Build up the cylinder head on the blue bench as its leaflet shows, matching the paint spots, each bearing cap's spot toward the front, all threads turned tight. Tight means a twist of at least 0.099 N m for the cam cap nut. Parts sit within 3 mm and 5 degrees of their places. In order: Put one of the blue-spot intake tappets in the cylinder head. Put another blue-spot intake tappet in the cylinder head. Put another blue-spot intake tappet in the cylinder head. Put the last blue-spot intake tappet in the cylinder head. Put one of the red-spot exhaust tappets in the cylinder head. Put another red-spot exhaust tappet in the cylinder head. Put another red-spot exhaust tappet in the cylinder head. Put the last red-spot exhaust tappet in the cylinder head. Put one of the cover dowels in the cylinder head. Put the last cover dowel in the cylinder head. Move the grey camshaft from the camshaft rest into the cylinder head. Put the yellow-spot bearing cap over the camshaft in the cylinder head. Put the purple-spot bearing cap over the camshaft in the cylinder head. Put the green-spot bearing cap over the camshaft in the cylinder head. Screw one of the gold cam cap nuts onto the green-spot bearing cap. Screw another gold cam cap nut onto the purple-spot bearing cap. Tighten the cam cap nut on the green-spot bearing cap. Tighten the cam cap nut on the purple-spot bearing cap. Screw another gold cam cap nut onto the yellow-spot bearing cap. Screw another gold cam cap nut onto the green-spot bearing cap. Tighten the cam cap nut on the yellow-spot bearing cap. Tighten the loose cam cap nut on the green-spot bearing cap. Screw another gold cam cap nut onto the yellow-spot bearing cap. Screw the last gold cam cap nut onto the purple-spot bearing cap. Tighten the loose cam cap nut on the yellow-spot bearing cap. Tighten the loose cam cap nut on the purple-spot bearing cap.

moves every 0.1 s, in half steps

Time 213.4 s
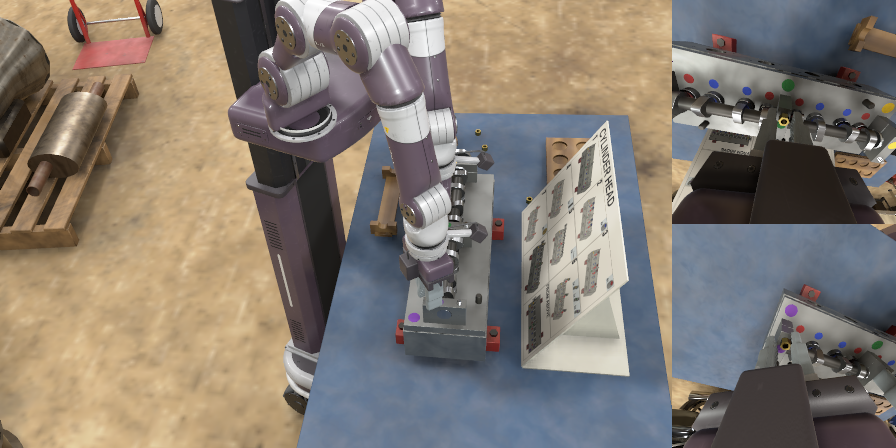C544 R511752460500600500453500588022e496630482 L520752508501600500503500600022e515638549

R498498504498384499500 L498498504500384500500
R498498504499384502500 L498498504500382500500
R501498503499382502500 L499498502498382499500
R501498503500382500500 L501500503498384499500
R498498504500384500500 L501500503499384502500
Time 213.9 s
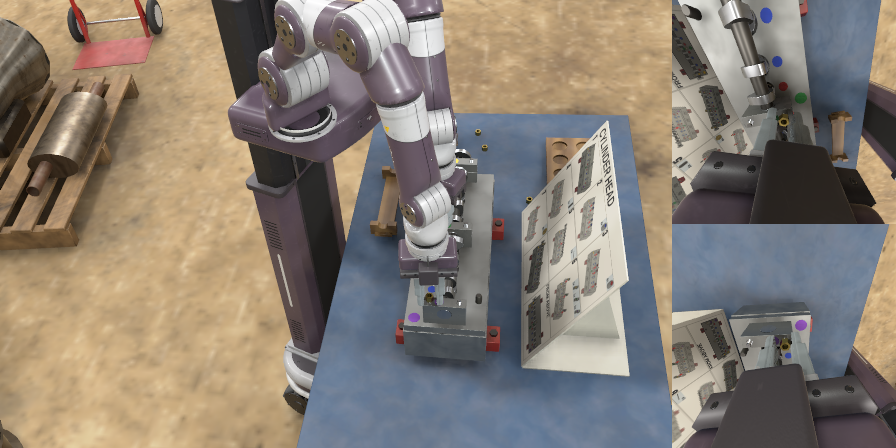C544 R511752460500600500400500496022e496630482 L520753508501600500411500546022e515638549

R498498504500384500500 L499498502499384502500
R498498504500384500500 L498498504498384499500
R499498502499384502500 L498498504498382499500
R499498502499382502500 L498498504500382500500
R500498504500382500500 L501498503500384500500
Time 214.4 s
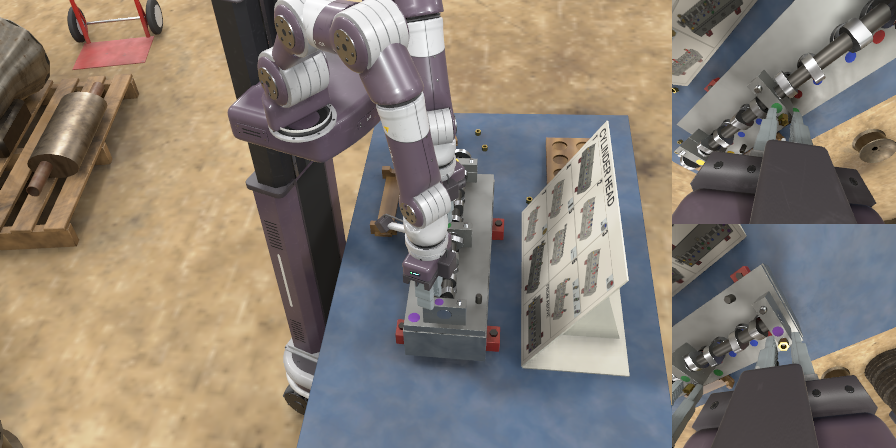C544 R511752461500600500461500408022e496630482 L520752508501600500420501440022e515638549

R501498503500384500500 L501498503498384499500
R499498502498384499500 L499498502497384501500
R499498502498384499500 L498498504497384501500
R498496504499384502500 L498498504498384499500
R500496504499384502500 L499498502500384500500
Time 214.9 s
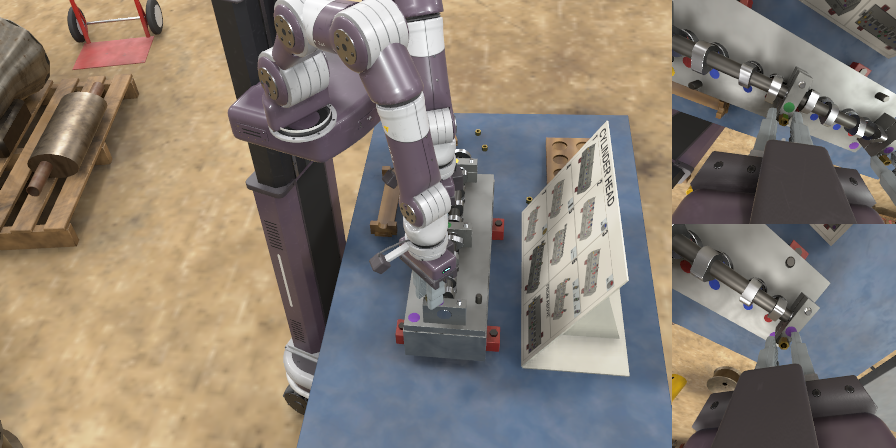C544 R511752461500600500565501424022e496630482 L520752508501600500519500402022e515638549

R501498503500384500500 L499498502499382502500
R500498500500382500500 L501498503498382499500
R499498502498386499500 L501498503498386499500
R498498504498400499500 L498498504498400499500
R498498504500420500484 L498498504500420500484
